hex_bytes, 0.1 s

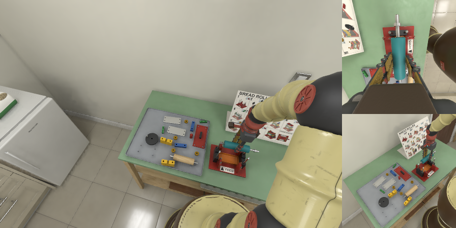R 356 773 388, 0 100 0, -25 0 -97, 38. Base. Camera 974, 0 79 62, 100 0 0

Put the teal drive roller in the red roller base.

80180D859800800800C72800800800
